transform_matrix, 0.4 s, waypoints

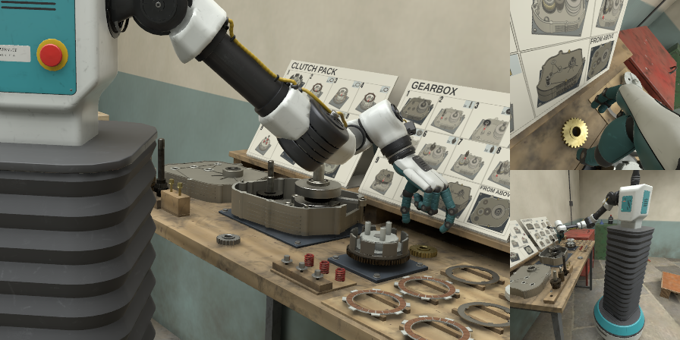R 304 -672 74, 0 0 -100, -50 -86 -1, 68, tips 15 6 125, 24 88 125, 6 89 126, -10 40 66, -21 39 59. Base. Camera -1245 -417 534, 97 6 -23, 7 -100 3
matrix: 0.864 -0.504 0.005 0.304 -0.504 -0.864 0.003 -0.672 0.002 -0.005 -1.000 0.074; gripper: 0.068; thumb: 0.015 0.006 0.125; index: 0.024 0.088 0.125; middle: 0.006 0.089 0.126; ring: -0.010 0.040 0.066; little: -0.021 0.039 0.059
base: 0.000 0.000 0.000

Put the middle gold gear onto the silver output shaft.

matrix: 0.864 -0.503 0.005 0.305 -0.503 -0.864 0.004 -0.672 0.002 -0.005 -1.000 0.015; index: 0.024 0.087 0.125; middle: 0.006 0.088 0.126
